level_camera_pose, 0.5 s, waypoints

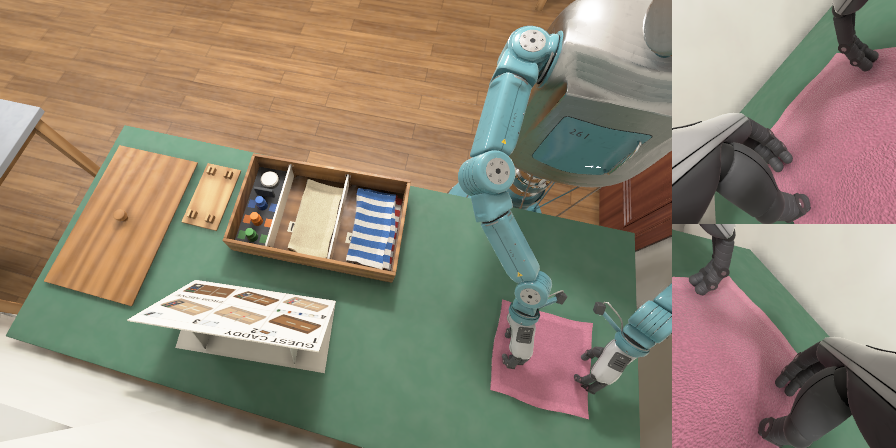R 412 1041 65, 0 100 -3, -13 -3 -99, 39, tips 15 20 124, 21 74 125, 4 74 125. L 588 1041 12, -1 100 -2, 45 3 89, 40, tips 15 -19 125, 21 -74 125, 4 -74 125. Base. Camera 1063, -4 93 37, 100 4 0
R603760266500600497487497401039t500500500i500500500m500500500 L647760253499600498545503589040t500500500i500500500m500500500 B500500500

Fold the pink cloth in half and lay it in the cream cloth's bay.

R602760266500600497487497401039t500499500m500499500 L647761253498600498546503589040
